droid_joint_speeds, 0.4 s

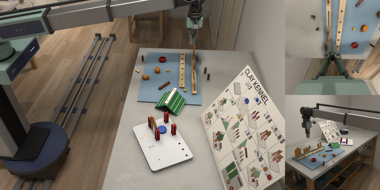R joints -8 97 267 263 0 -97 94, 1023 139 182, 0 0 -100, -100 -7 0, 0. Torso joints 615. Camera 936 -1012 826, -12 74 -66, 99 12 -4

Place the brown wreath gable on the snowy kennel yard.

[-0.06, 0.00, 0.012, 0.012, 0.00, 0.00, 0.12, 0.80, 0.000]
